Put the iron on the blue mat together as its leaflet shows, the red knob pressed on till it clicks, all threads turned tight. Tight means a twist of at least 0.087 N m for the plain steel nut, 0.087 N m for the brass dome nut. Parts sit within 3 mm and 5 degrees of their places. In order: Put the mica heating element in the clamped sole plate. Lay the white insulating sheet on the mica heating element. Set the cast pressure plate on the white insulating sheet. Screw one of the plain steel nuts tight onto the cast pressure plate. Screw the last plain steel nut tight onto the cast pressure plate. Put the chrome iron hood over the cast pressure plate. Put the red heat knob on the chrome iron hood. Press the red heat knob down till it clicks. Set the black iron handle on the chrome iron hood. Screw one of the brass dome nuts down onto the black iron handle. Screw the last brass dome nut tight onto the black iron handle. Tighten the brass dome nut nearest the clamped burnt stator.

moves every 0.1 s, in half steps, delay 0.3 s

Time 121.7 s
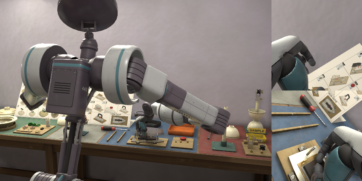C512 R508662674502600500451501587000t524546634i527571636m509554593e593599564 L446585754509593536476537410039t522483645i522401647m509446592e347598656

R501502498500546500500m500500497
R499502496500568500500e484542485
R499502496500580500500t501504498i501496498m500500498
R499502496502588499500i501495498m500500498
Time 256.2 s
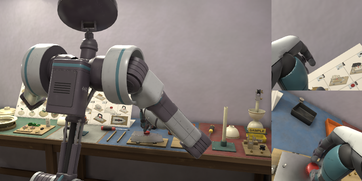C512 R516648671500600499554501584016t522539653i533575655m509575655e570629562 L446585754509593536476537410039t522483645i522401647m509446592e347598656

Rt500506499i500497499m500497499
Rt501510497i499494498m500495498
Rt499497501i501502500m500502501
Rt499494502i501504501
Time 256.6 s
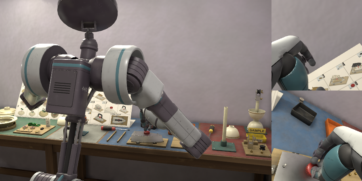C512 R516648671500600499554501584006t522546652i533572654m509572653e570629562 L446585754509593536476537410039t522483645i522401647m509446592e347598656

hold
hold
R500504500
R500508500
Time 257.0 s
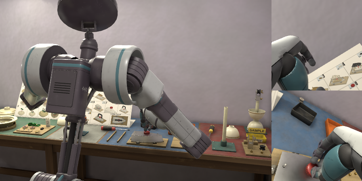C512 R516648671500600499554501584010t521543653i534574654m509574654e570629562 L446585754509593536476537410039t522483645i522401647m509446592e347598656

R500510500
R500510500
R501512498500500500500
R501516498m500502501
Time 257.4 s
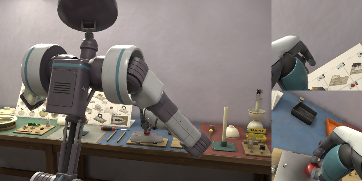C512 R516648672500600500554501584011t521542653i534574654m509573654e570630561 L446585754509593536476537410039t522483645i522401647m509446592e347598656

R499518498
R499520498m500503502
R499524498
R499526498m501503503
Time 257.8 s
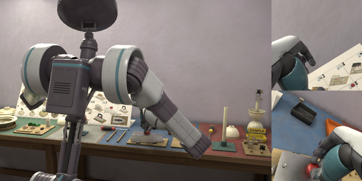C512 R516649672500600500554499584011t521542653i534574654m509573653e570630561 L446585754509593536476537410039t522483645i522401647m509446592e347598656

R499528498m501503504
R497532497
R497534497
R497538497m500504505
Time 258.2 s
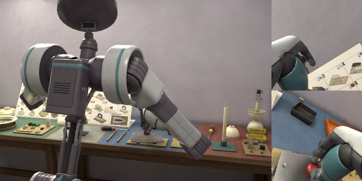C512 R517650672501600501554499584012t521541653i534574654m509573652e570630560 L446585754509593536476537410039t522483645i522401647m509446592e347598656

R501502502500500500500m500505506 L501504504
R501502502
Rm501505504
hold
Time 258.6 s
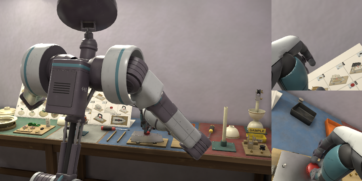C512 R517649672501600501554498584012t521541653i534574654m509573654e569630561 L446586754509593536476537410039t522483645i522401647m509446592e347598656

hold
hold
R498502501t500501500m500504501 L501502502
R498498501i500501500
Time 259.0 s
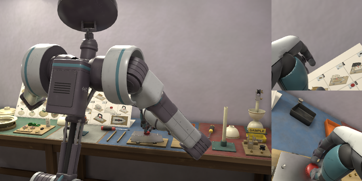C512 R517649672501600502554498584013t521541653i534574654m509575656e569630561 L446585754509593536476537410039t522483645i522401647m509446592e347598656

R498496499t500496499i500504500m500507499
Rt500491500i500508501m500506498
R500500500t500489500i500510501m500507498
Rt500488500i500511500m500508498
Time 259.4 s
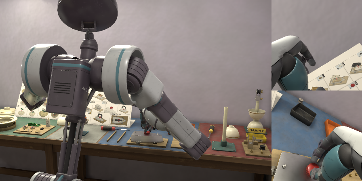C512 R516648672501600501554498584018t521540653i534576654m510580657e569630561 L446586754509593536476537410039t522483645i522401647m509446592e347598656

Rt500490500i500511499m500508499
Rt500493500
Ri500504500
hold
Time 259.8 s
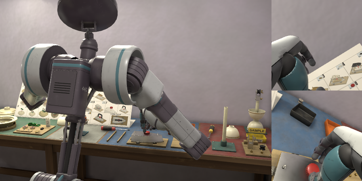C512 R517648672501600501554499584040t521528653i534588655m510589654e569630561 L446586754509593536476537410039t522483645i522401647m509446592e347598656

hold
R501502498
R500510500
R500520500
R500524500
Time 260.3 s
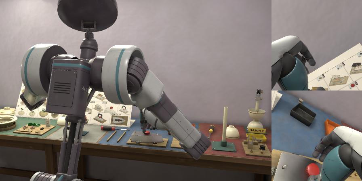C512 R517648672501600501554499584047t521525653i534592655m510591654e569630561 L446586754509593536476537410039t522483645i522401647m509446592e347598656

R500520500
R500512500
Rt500503500i500498500m499498500
Rt500506500i500495500m499495500
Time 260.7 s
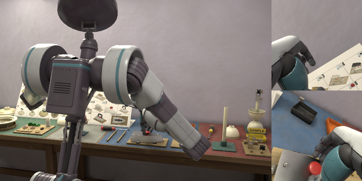C512 R517652672501600501554499584047t521524653i534592655m510591654e569631559 L446585754509593536476537410039t522483645i522401647m509446592e347598656

Ri500495500
Ri500495500m500495500
Rt501506500i500495500m500495500
Ri500495500m500495500
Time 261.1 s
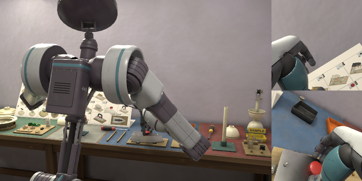C512 R516652672500600501554499584041t521526653i534588655m509588654e569631559 L446586754509593536476537410039t522483645i522401647m509446592e347598656

Rt501506500i500495500m500495500
Rt501506500i500495500m500495500
Rt500501500i500495500m501500500
Ri500495500
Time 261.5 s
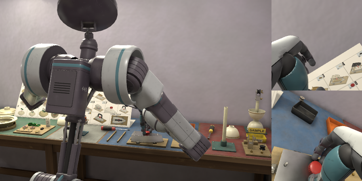C512 R516652672500600501554499584033t521528654i534581655m509582655e569631560 L446586754509593536476537410039t522483645i522401647m509446592e347598656

Rt501507499i500499500m500497499
Rt501513498i499497499m499494499
Rt502519496i499495498m499492498
Rt502519496i499494498
Ri499493498m500492497
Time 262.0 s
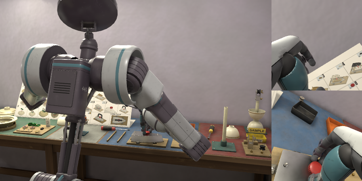C512 R517652672500600501554499584032t521528654i534579655m509581655e569631560 L446586754509593536476537410039t522483645i522401647m509446592e347598656

hold
hold
R502506501
hold
R500504500
hold
R502502501
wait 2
Rt501509499i499497499m500496499
Rt500501500i500500501m500499500
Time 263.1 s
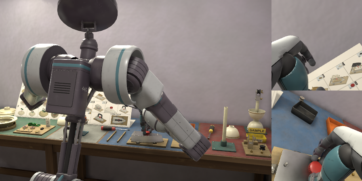C512 R517652672501600501554499584031t521529654i534579655m509581655e569631559 L446586754509593536476537410039t522483645i522401647m509446592e347598656

Rt500499500i500501500m500501500
R500502500
Rt500499500i500501500m500501500
Ri500502500m500502500
Rt500496500i500506500m500506500
Rt500493499i500511499m500509499
Rt500492499
Ri500506500
hold
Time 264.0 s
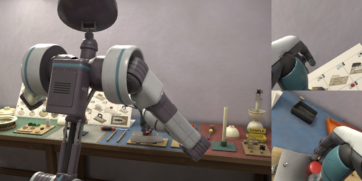C512 R517652672501600501554499584044t521524653i534587655m509588655e569631559 L446586754509593536476537410039t522483645i522401647m509446592e347598656

hold
R500490500t501500500
R500476500t501502500e507488511
R500458500t500504500
R500442500t500504500
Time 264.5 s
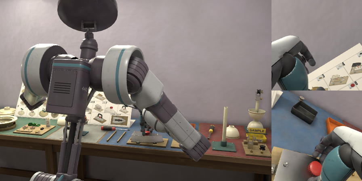C512 R517652672501600501554499584051t521519653i534591655m509591654e569631560 L446586754509593536476537410039t522483645i522401647m509446592e347598656

R500442500t500504500
R500452500
R500470500
R500488500
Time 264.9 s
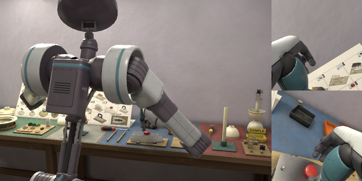C512 R517642672501600502554498584048t522523653i534591655m509591654e570628564 L446586754509593536476537410039t522483645i522401647m509446592e347598656

hold
hold
hold
Lt500501501i500498501m500500501
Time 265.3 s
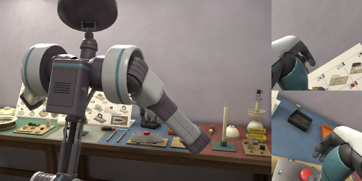C512 R517637672501600501554499584046t522524653i534591655m509591654e570627566 L446586754509593536476537410039t522483645i522401647m509446592e347598656

Lt501508504i502491505m499498514
Lt503517507i504480508m498482542
Lt501525506i508475506m499455556
Lt498521503i508484503m501429546
Lt500514501i508493501m502446522
Lt500507499i505496499m502467503
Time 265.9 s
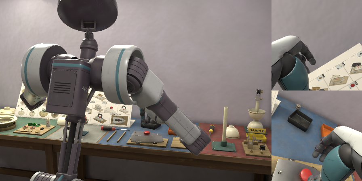C512 R517637672501600501554499584046t522524653i534591655m509591654e570627566 L446586754509593536476537410061t524494651i524386654m507440621e347598656

Lt499503499m501486499
hold
hold
hold
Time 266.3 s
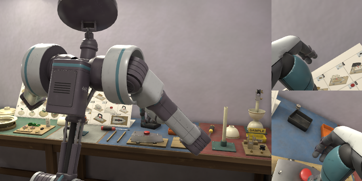C512 R517637672501600501554499584046t522524653i534591655m509591654e570627566 L446586754509593536476537410118t523513652i533374655m509374654e347598656

hold
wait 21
R500480500504502499500 L495512482t500490502i500501500m500504501
R505456497509502498500e511486505 L488526463t500487502i500504500m500508501
R521436494513502498500e523478501 L481538444502498501500t500484501i500507499m500511500
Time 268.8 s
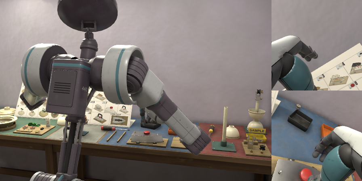C512 R517637672501600501554498584046t522524653i534591655m509591654e570627566 L446586754509593536476537410119t521513651i534374655m509370654e347598656

R542426494514504496500e533472493 L478544433t500487500i500505498m500511499
R561428491512504495500 L478550427t500489500m500510500
R575434493510504495500 L477548429501498498500t500490500i500503499m500510500
R581440493508506494500 L479552429500498500500t500489500i500506500m500511500
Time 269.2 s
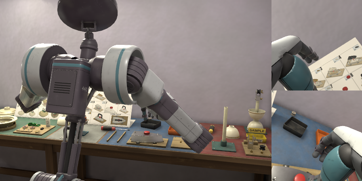C512 R523622671503599511556489582046t522524653i534591655m509591654e574623565 L442595741509593537477538410092t521495653i533384655m509382654e339602649

R582438491508506494500 L479550429500498500500t500488500i501509500m500512500
R582438491508504494500e547458468 L477548429t500489500i501511500m500512500e450504450
R581440493508504494500e545456467 L478550427500498500500t500491500i500511500m500511500e450502450
R581440493508504494500e541460466 L477550429t500492500i500511500m500511500
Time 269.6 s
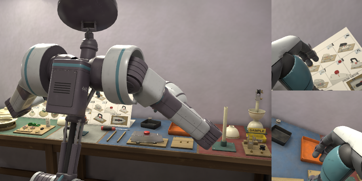C512 R538610670507598517558482580046t522525653i534591655m509591654e583616560 L438604728509592538478539410072t521484653i533390655m509394654e328607638

R582442491508504494500e537462465 L477550431t500493500i500511500m500511500
R582440491507504496500e536462465 L472548431502498501500t500493500i500512500m500511500
R584440491507506496500e533460466 L468548432t500499500i500512500m500505500
R584444491506506493500 L466544440502498501500t500498500i500505500m500504500
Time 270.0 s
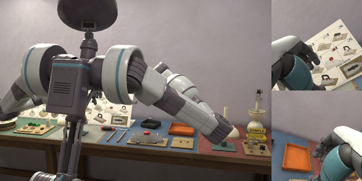C512 R556597668512597522559475577046t522525653i534591655m509591654e593607552 L432615712509592538479540410048t521474653i534403655m509407655e317607626

R584444491506504493500 L463538447502500501500t500498500i500504500m500502500
R586448492506504495500 L463536456502500501500t501492498i499503499m500505498
R588448493503506497500 L463530462502498501500t501500500i500502500m500501500
R588450493503506497500 L462528466502498501500t500498500i500502500m500501500
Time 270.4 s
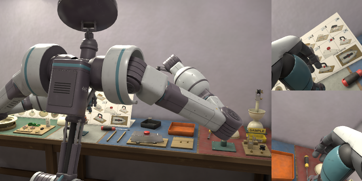C512 R577583666516595527561469573046t522525653i534591655m509591654e599599544 L424625698509591541480542411035t521470653i534414655m509415654e306603614

R588450493504506495500e521462471 L460528467504498499500t501489498i500506499m500505499e458452465
R590452493502506494500e520462475 L457526469504500499500t500501500i500499500m500499500
R590452493501506496500e516464480 L457524470504500501500i500498500
R590454491501506496500 L454526472504498501500
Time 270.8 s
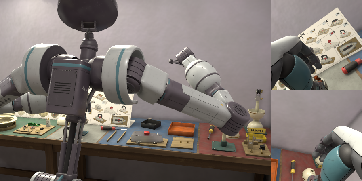C512 R594573664519594528563466570046t522525653i534591655m509591654e604591538 L416631691509590543482544412028t522466653i534417654m509417654e297595605

R590454493501506496500 L454526472504498499500
R592456492501506496500 L454526472
R590454493501506496500 L455524474504500501500
R588456493499506496500 L459522475504498499500
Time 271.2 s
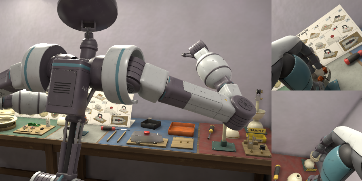C512 R614563662523593527565465567046t522525653i534591655m509591654e607584534 L407636685509588547483547414033t522469653i534415654m509415654e288581600

R583458493499506496500 L465518477
R566468495501506496500 L481510486
R545478497 L495504496499500502500
R521490498
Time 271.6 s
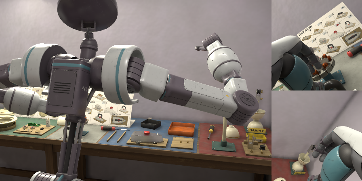C512 R633553660526593526567464565046t522525653i534591655m509591654e609579534 L398641680510587549484550415033t522469653i534415654m509415654e284565600

R506494500
hold
hold
hold
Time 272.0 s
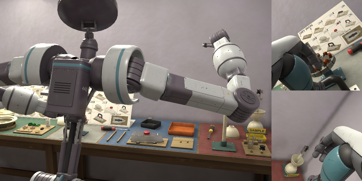C512 R639550660527593526567463564046t522525653i534591655m509591654e609577535 L397641679509587549484549415033t522469653i534415654m509415654e284563601

hold
L496512505498498499500i500499500m500499500
L495522511496498501500t500493499i500503499m500503499
L494526513496498501500t500500501i500501500m500501500
L497522512t500496500i500502500m500502500
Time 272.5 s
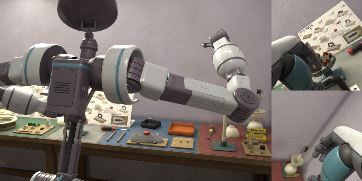C512 R639550660527593526567462564046t522525653i534591655m509591654e609577535 L397642680509587548484549414033t522469653i534415654m509415654e284565600

L499520510t501485496i499507498m500507498
L502518509t500501500i500501500m500500501
L502516507i500499501
L500516506
